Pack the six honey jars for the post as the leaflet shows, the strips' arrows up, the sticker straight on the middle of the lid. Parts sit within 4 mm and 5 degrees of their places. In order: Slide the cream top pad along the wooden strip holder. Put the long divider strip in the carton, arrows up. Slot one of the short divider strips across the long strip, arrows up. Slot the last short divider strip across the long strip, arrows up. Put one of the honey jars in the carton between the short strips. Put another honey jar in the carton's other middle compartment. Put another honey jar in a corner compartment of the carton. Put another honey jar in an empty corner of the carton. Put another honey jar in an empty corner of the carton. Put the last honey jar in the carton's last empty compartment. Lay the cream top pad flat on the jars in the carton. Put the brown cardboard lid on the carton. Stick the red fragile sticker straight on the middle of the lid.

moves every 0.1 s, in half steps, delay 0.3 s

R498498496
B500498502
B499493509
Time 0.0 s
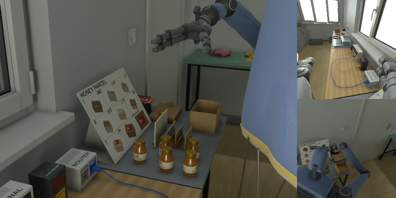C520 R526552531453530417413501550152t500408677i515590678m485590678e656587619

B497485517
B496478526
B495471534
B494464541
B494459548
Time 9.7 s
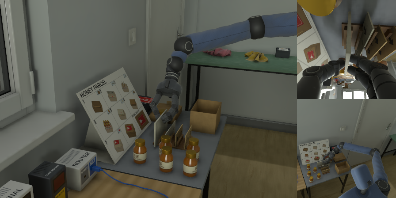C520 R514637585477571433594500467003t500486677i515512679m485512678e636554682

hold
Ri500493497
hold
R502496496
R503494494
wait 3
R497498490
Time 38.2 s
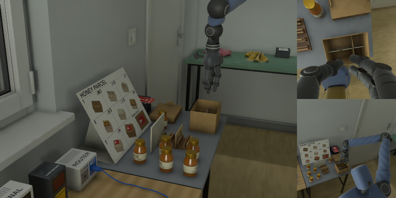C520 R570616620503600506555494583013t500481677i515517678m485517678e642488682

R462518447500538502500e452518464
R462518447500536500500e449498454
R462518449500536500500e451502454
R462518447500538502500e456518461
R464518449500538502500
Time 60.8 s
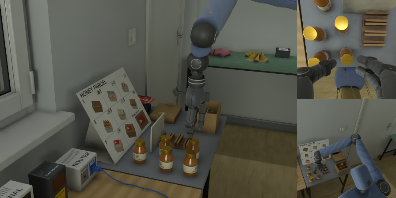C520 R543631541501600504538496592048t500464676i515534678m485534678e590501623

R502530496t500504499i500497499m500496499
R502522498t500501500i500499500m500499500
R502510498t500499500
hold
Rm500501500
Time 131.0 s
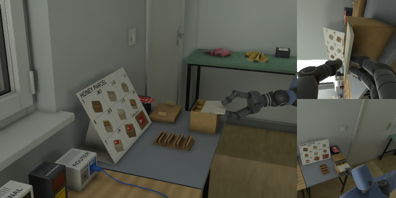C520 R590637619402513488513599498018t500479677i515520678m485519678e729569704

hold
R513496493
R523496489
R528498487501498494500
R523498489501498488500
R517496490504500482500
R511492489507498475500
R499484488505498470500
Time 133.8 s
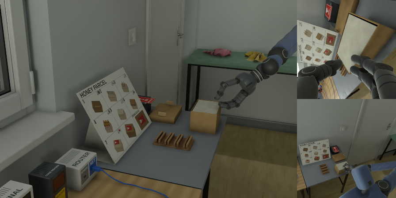C520 R584627617419557489557582508019t500479677i515520678m485520678e722544710

hold
hold
R500484498
R498466498t500503499i500497499m500498499
R490446499502496496500t500501500i500499500m500499500
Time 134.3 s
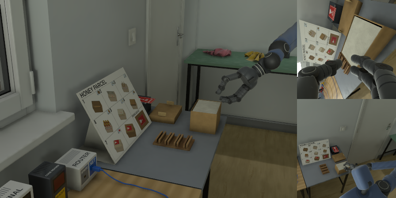C520 R584621616419557489557582508019t500479677i515520678m485520678e723541710

R480434500505492493500t500503499i500498499m500498499
R465446504509486489500t500505498i500496499m500496499
R455472509514482485500t500500501i500500501m500500501e445450504
R446496512516478480500t500498501i500501501m500501501
R442514513519476478500
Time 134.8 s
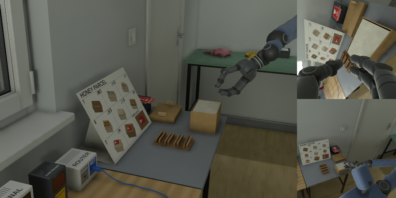C520 R582611617421559487558580511016t500480676i515519678m485519678e721534711

R440522513519474478500
R440522511519474478500
R440522511519474478500e402468481
R440524511518476480500e402472477
R440522511518476480500e402476473
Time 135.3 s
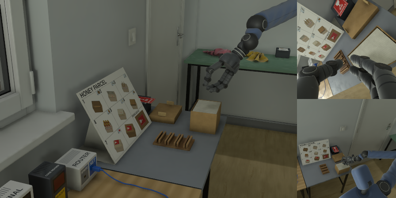C520 R568612621436574481566566536016t500480677i515518678m485518678e700524710

R443524509519474478500e397474466
R441524509519474478500e394474460
R438524511518476480500e395474454
R440524511518476480500e393482447
R443524509520474480500e390484439
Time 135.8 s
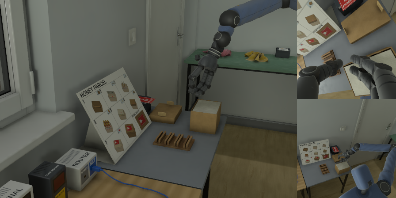C520 R551620624457588482565544562016t500480677i515518678m485519678e672516703

R441524509520474480500e389480431
R441524509518476480500e388486423
R441524509518476480500
R443526509520474480500
R445524510520476480500
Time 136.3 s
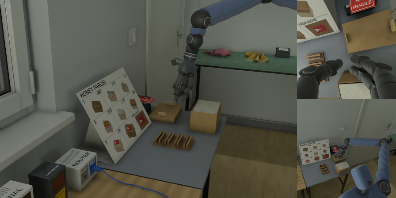C520 R535628628479597489553520582016t500480677i515518678m485519678e642509688

R451520506518480484500
R465514504513484489500
R479508504509490493500
R492502501504496496500
hold
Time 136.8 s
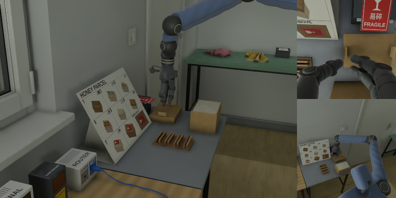C520 R519636632499600503534498594016t500480677i515518678m485519678e615508664

hold
hold
R500506496
R500516496
R500528496
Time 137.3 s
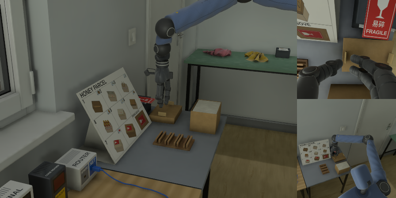C520 R517637633502600506530493595016t500480677i515518678m485519678e610508658

R500534496500498500500
R502534496
R502528498
R502522498
R502516498
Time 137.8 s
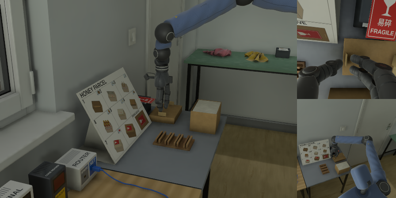C520 R516644632503600506529493595016t500480677i515518678m485519678e608512658

R502508498
hold
hold
R500496496t500504500i500495500m500496500
Rt500505500m500495500
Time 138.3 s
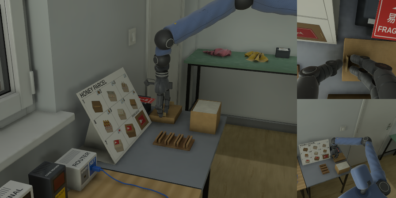C520 R516650633503600506529493595016t500480677i515518678m485519678e608516657

Rt500505500i500494500m500495500
Rt500505500i500494500m500495500
Rt500505500i500494500m500495500
Rt500505500i500494500m500495500
Rt500501499i500498499m500499499
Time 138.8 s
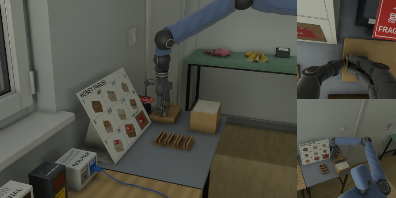C520 R516650633502600506529493595006t500485677i515513678m485514678e608516657

Rt500507497i500494497m500495498
Rt500513493i500489494m500491495
Rt500517491i500486493m500487494
Rt500516492i500487494
hold
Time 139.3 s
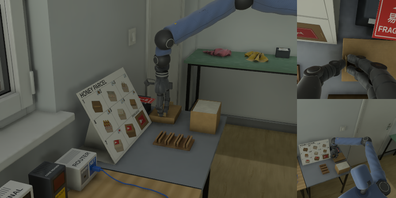C520 R516650633502600506529493595000t500488677i515510678m485511678e608516657

hold
R500484498
R500468498
R502444498
R502426498
R502408498
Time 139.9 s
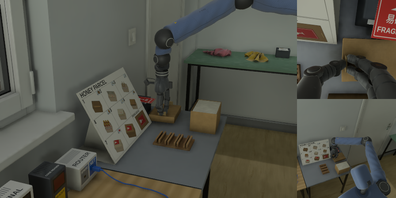C520 R516648633502600506529493595000t500489676i515509678m485510677e608516657

R505402494
R517404492502500500500
R536414486e528446515
R559434481500502500500e539456529
R578454473e546472540
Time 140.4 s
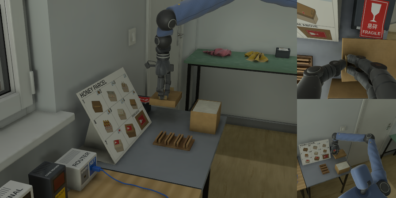C520 R517626632502600506529493595000t500489676i515509678m485510677e612503659

R590478470500502500500e547486544
R594492469500502502500e547496544
R596498467e548498542
R595498465498500500500e544492535
R595498465498500502500e542470523
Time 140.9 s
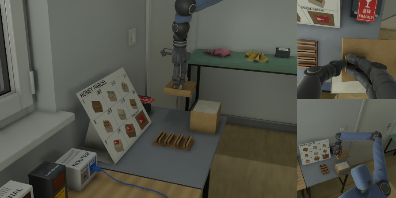C520 R537613626500600507530493595000t500489676i515509678m485510677e624491669

R594500467e538470518
R588506470500502500500e532492522
R573516474e524510523
R546522483
R521522490
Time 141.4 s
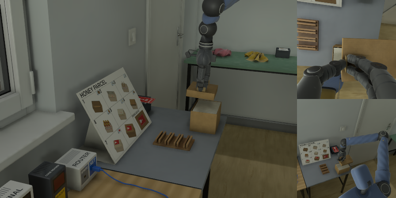C520 R562613617497600507531495595000t500489676i515509678m485510677e637485678

R507512495
R502502496
hold
hold
R495498489500502502500
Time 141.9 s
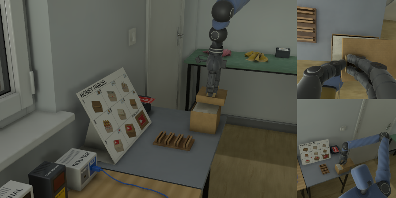C520 R571618615498600506532495595000t500489676i515509678m485510677e640487680

R490500481500502504500
R483502470502502504500
R478504461501504506500
R482510466501504506500
R490514479
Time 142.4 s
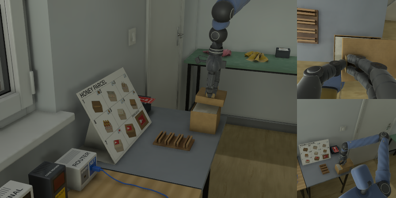C520 R569618612496600506533495594000t500489676i515509678m485510677e639488680

R497514490
R498512496500500502500
R496508496
R495502493
R493498493e493498493
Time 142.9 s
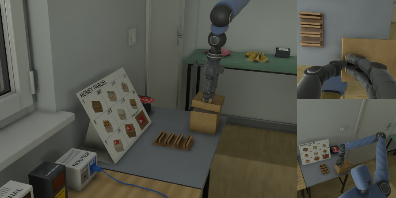C520 R566622606493600507535496594000t500489676i515509678m485510677e633491676

R493498493
R494500495500500496500
R494502497499500492500
R494504497497500490500
R494506497497500490500
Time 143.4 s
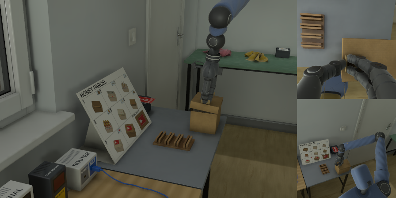C520 R564623606493600507535496594000t500489676i515509678m485510677e631491675

R496510496501500492500
R499516494504500496500
R501520494506500499500
R500520496506500499500
R501518494506500499500
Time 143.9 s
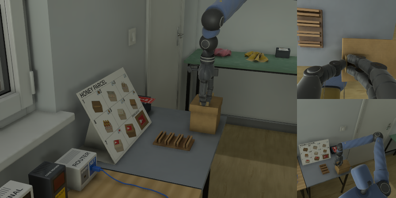C520 R562626605501600506534494594000t500489676i515509678m485510677e627493672

R501516494504500498500t500512495i500490496m500491496
R500508496t500504499i500497499m500497499
R502500498502500500500t500499500i500501500m500501500
Rt500498500i500502500m500502500
Rt500497500i500503500m500503500
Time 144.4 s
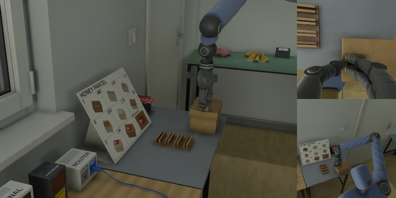C520 R562632605503599510534489593000t500489676i515509678m485510678e621495668

Rt500497500i500503500m500503500
hold
R500498498t500498500i500503500m500502500
Ri500503500m500502500
Rt500499500
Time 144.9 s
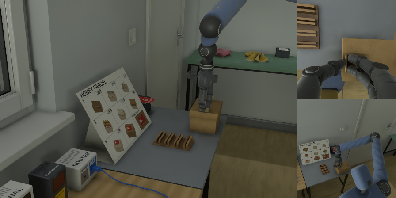C520 R562632605503599511534489593007t500484676i515513678m485514678e621496667

Rt500499500
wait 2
R500484496
R500464498t500496500i500504500m500504500
R498438500500502502500t500493500i500506500m500506500
R494420503498506504500t500494500m500506500e529454509
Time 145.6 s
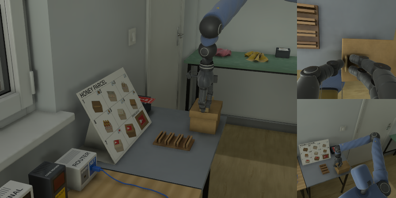C520 R562632605503599511534489593011t500483676i515516678m485516678e621496667

R486426513495512507500
R477446522495518511500
R468474531492524513500
R462496536492530517500
R461510538492532519500
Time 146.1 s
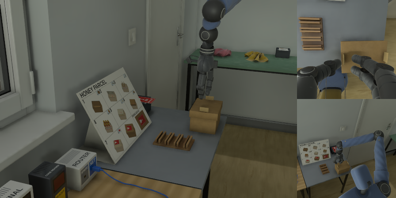C520 R560615607499600509541493591024t500476676i515522678m485522678e628486670

R462512536492530519500
R464514536492530521500
R464514536492532521500
R464514536492532521500e531538532
R462514536492530521500e531534530
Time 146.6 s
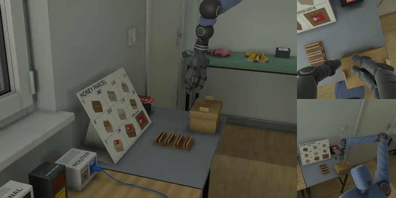C520 R549616618484599503564508576024t500476676i515522678m485523678e637491680

R462514536492530521500e531540530
R462514534492530521500e529542528
R462514536492532521500e527542525
R464516536492532521500e522542521
R462514534492530521500e520540518
